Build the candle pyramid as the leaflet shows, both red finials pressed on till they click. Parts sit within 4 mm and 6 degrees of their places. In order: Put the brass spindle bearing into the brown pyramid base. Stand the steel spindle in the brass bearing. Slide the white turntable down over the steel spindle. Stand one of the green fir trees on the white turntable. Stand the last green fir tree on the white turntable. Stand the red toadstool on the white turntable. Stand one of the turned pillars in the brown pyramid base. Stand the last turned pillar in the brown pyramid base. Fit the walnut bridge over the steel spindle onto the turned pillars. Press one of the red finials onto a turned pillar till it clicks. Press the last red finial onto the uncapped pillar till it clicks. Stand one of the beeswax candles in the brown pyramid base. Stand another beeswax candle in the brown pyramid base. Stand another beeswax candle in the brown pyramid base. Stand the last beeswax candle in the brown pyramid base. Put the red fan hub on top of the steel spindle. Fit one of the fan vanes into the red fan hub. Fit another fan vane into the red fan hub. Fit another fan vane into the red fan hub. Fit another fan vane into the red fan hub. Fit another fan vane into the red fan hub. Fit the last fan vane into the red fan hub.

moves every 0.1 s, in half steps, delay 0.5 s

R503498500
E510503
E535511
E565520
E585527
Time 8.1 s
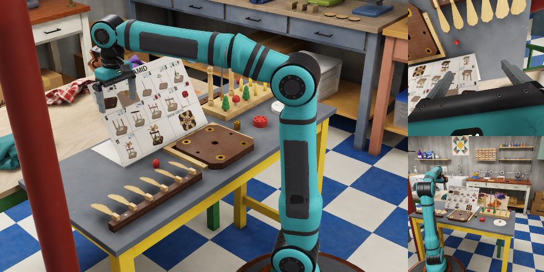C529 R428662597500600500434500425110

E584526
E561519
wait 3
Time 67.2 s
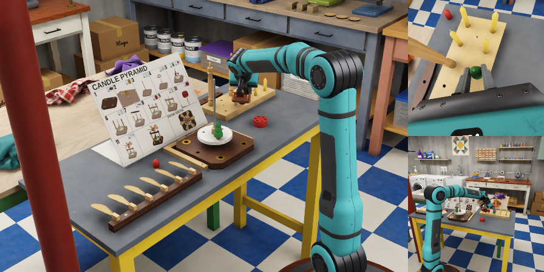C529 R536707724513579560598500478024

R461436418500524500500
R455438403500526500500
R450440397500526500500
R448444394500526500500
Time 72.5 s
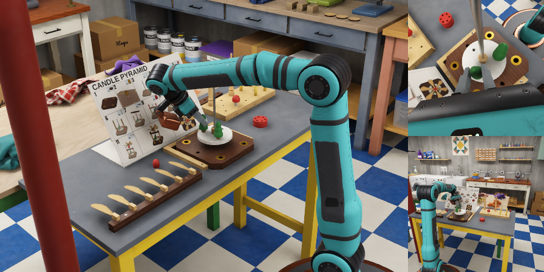C529 R494699637559579519530500405024

R502502501500500500513
hold
R503498499
hold
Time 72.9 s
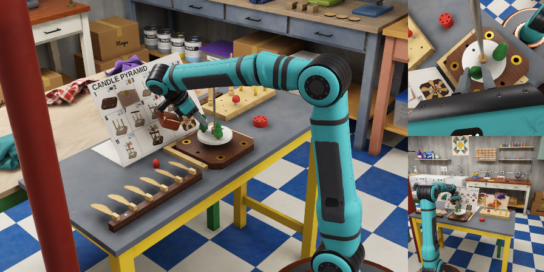C529 R494699637559579519529501404024

R499494497
R489480495
R478462491
R472436489
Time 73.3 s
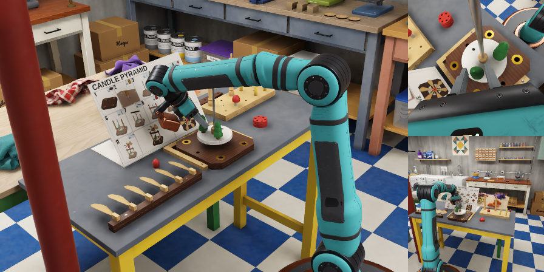C529 R494700637559579519530501404037

R476414490
R485392495
R494382498
R503376505500498500500
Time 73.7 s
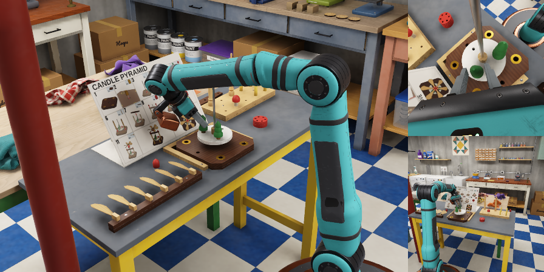C529 R491696636559579519530501404037

R511380512500496500503
R521406532500488500500
R531440554500482500500
R542486580501474498500
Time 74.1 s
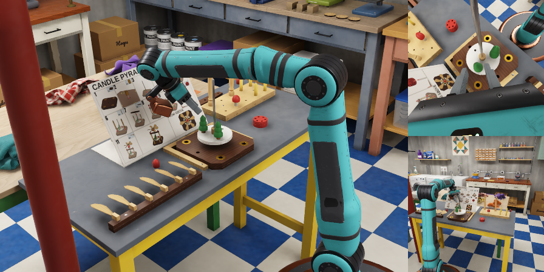C529 R488679635558579519530501404037

R547522595501470498503
R553548601501468498500
R553558601500468500500
R552562601500466500500
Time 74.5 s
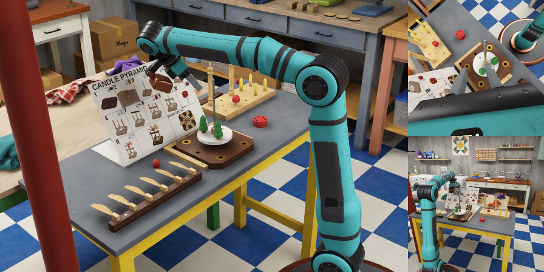C529 R491662640557579522536501407040

R550562601500466500503
R550562600502466501500
R550560599502466501500
R550560598502466501500
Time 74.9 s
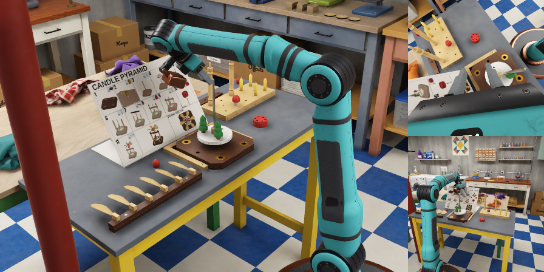C529 R500668658552579532552500415043

R549562599500466500504
R550564599500466500500
R548564596503468500500
R540562582503472500500
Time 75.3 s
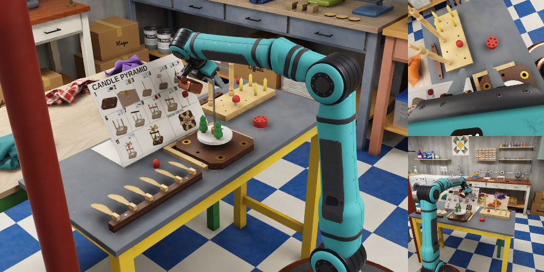C529 R510681678543579543571500429046

R533556565501476502500
R522546543500484500500
R514534524501490502500
R506522511
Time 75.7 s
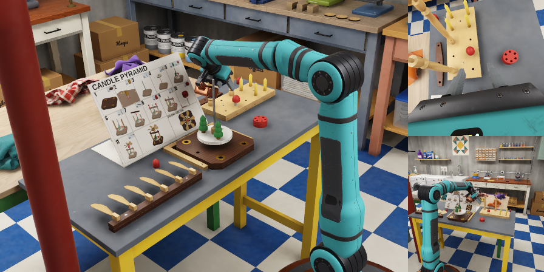C529 R517692694535579550582499443050

R502514504
hold
hold
hold
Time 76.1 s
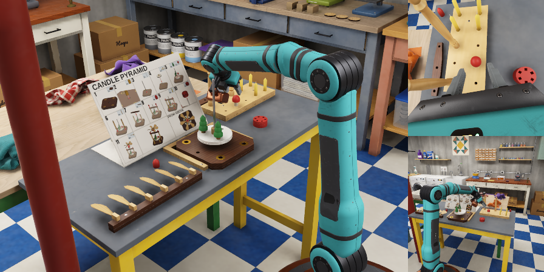C529 R522701704529579554588500453050

hold
hold
R501498497
R500498496
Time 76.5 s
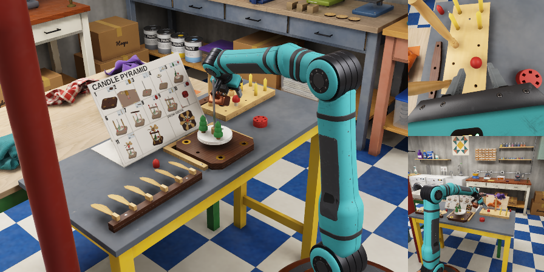C529 R522703705528579554589501454050

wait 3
R505512509
R510526519
R515536528
R516536526
R513528520
R509520513
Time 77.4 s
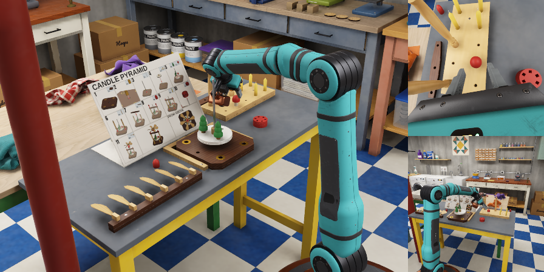C529 R522703705528579554589501454050

R506512508
R505506504
R504502503
hold
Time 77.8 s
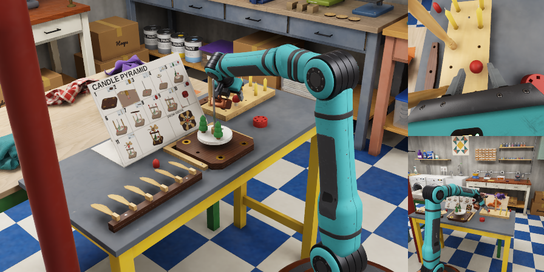C529 R524710710528579554589500454050

hold
R499498498500500500460
R499498498500500500460
R499498498500500500460
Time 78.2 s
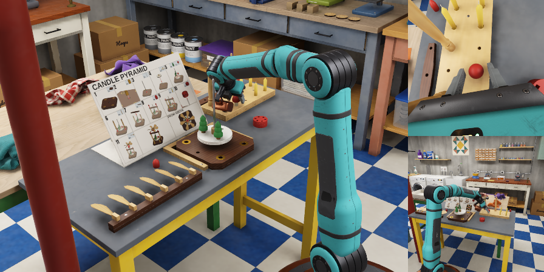C529 R526713711528579554589501454050

R501496497500500500469
R501494497
R501474497500502500500
R501456497502506499500
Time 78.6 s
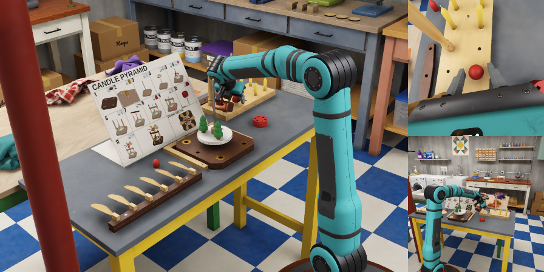C529 R526713712528579554589501454036

R503450496502512499500
R503458494500518500500
R506464490498526501500
R507466481497532502500
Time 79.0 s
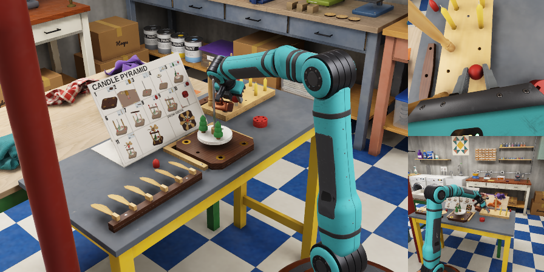C529 R526712712528579554588500453030

R512472468495538503500
R515476456494542505500
R517482446492544506500
R518486441491544508500
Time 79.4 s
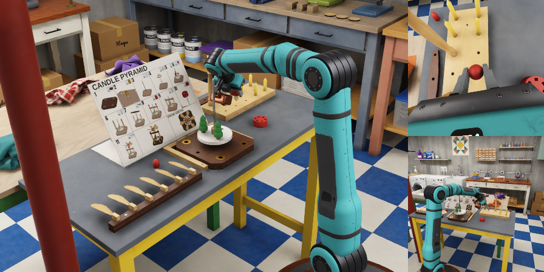C529 R526704711534579551583501445030

R518490438492544509500
R518492438493544509500
R516492436493544510500
R516492436493544512500
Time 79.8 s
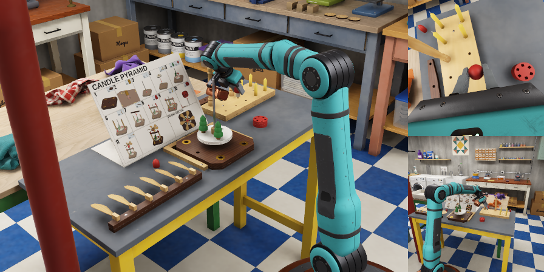C529 R529699703543583536564500423030

R515492436494544513500
R514492437495544513500
R514492437496544513500
R515490438497544512500
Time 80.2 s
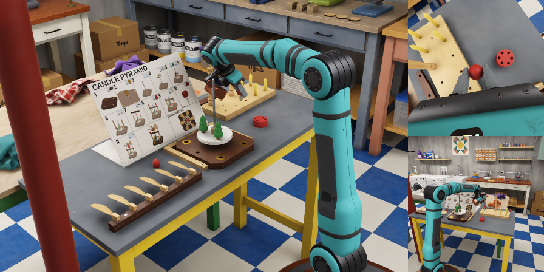C529 R532698693546586522543500410030

R514492440498544512500
R514490439499544512500
R514490438502544514500
R513490439503544514500
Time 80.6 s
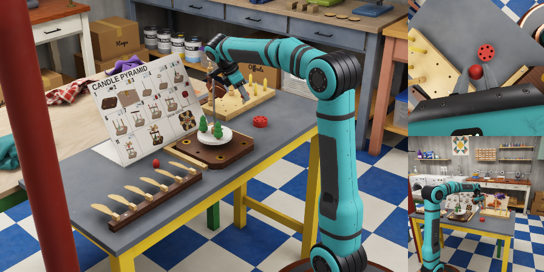C529 R534697682543590507517500401030

R511490440502544514500
R509492441502544512500
R506490445502544508500
R501490447502544506500
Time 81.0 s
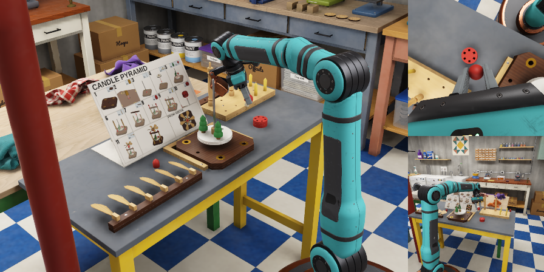C529 R537696671536593496489500401030

R489486453498544501500
R478488457496544496500
R467486464492542491500
R461486469489542488500
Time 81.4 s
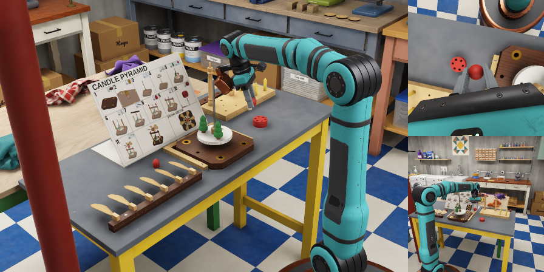C529 R538695660527596489461500408030

R456484471487540487500
R454484474485540487500
R454482473484540488500
R451482475482542490500
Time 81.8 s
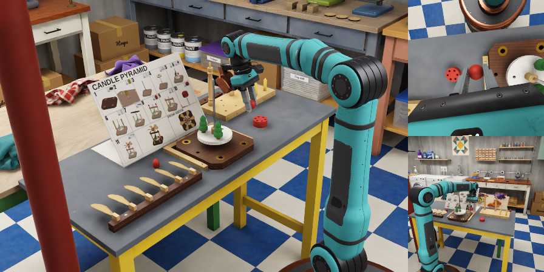C529 R535693653524595480437500422030

R450482473482542491500
R449484472480540490500
R449486472480540491500
R452488476481540493500
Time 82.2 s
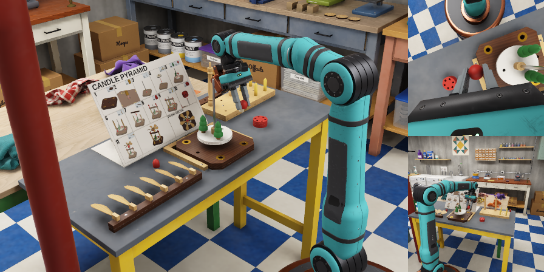C529 R527690648525591466419500441030

R457494479484540496500
R464502480486540498500
R477514486492534500500
R489524494496526501500
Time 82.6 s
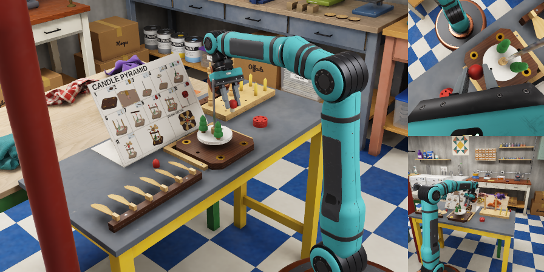C529 R516687643518583448406500467030

R496532498498516502500
R498534498500508500500
R498528498
R500516498
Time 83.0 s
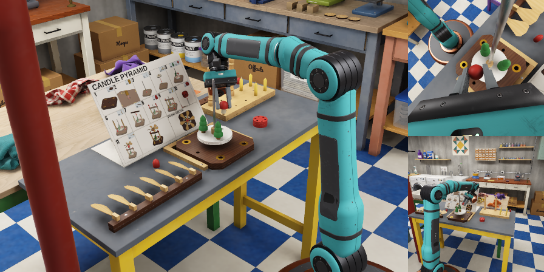C529 R510689640506579439401500490030

R502508498
hold
hold
hold
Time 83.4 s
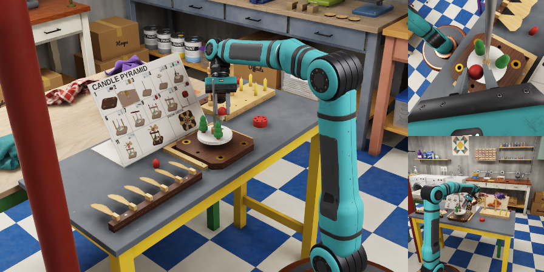C529 R509694640503578438400499495030

R500510498502502500500
R500524496504502498500
R500528496
R500522496
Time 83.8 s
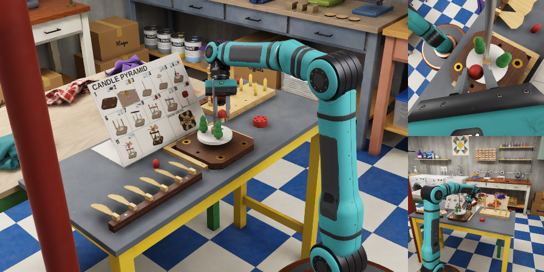C529 R510695640503579438400499495030

R502516498
R502512498
hold
hold
hold
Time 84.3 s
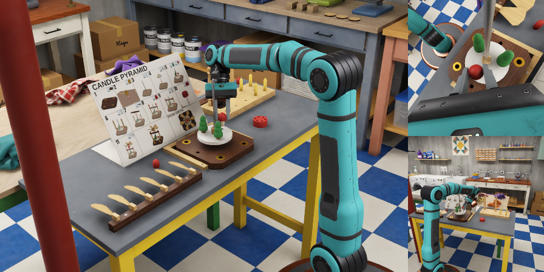C529 R509700640503579439400500496030

hold
hold
R502498498
hold
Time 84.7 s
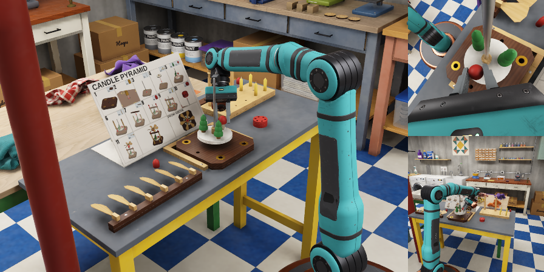C529 R510702640503580439400500496030

hold
R502500498
R500502498
R500502498
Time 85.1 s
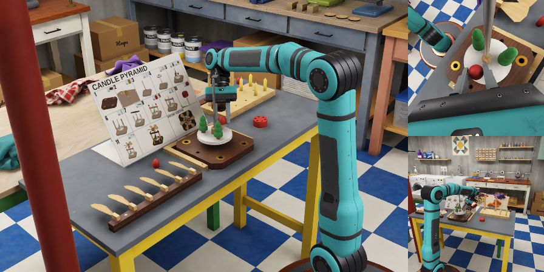C529 R510702640503580439400500496030

hold
hold
hold
R500500498
hold
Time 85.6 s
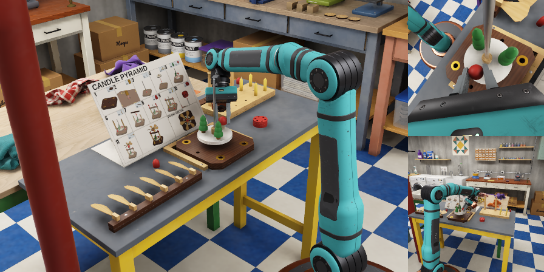C529 R510702640503580439400500496030

R500500498
R500500498500500500514
hold
R500498498
hold
R500494500
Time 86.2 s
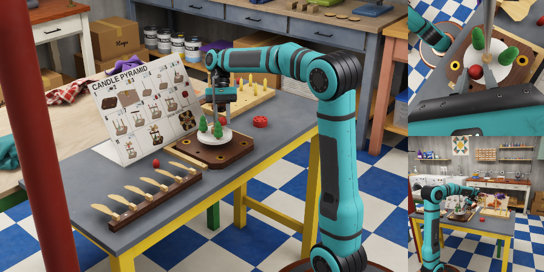C529 R510703640503580439400500496030

R501480512
R501464524
R501448530502500500500
R499444528504500500500
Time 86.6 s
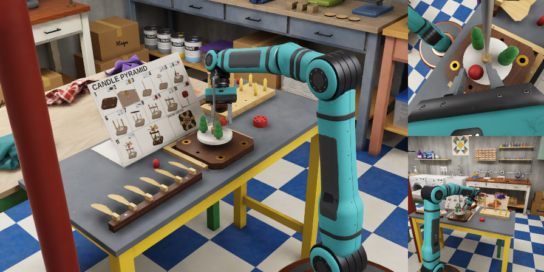C529 R509703640503579439400500496044

R499446522508498500500
R499454522510496500500
R496452542516492501500
R490448570522490501500
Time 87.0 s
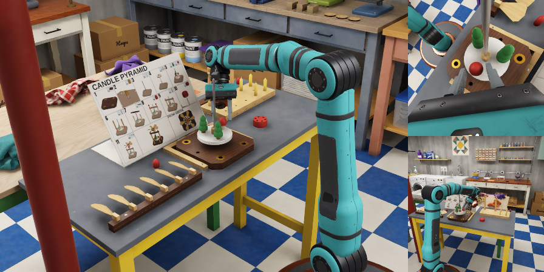C529 R509698643503580440400500496044

R486444597528488502500
R485448611530488504500
R484450617530488505500
R483452619530488506500
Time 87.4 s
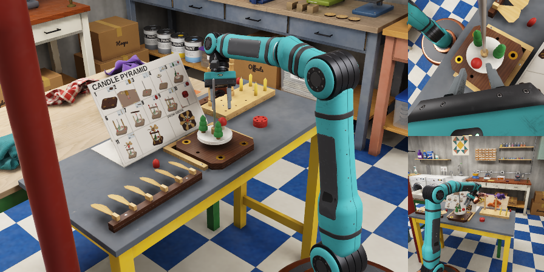C529 R509689649504583445400500493044

R481450619530488504500
R481450619530488505500
R480452620531488506500
R482454621531486508500
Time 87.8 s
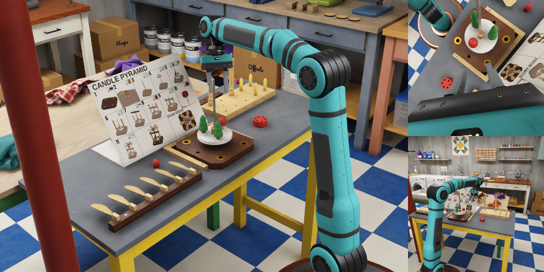C529 R506678671505593463401500485044

R484462609529488508500
R486474591525488508500
R489490563521492506500
R491500539515494504500
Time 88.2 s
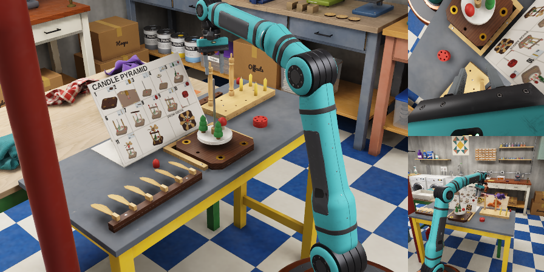C529 R502669693505598481403500478044

R495508517512496503500
R498510508
hold
hold
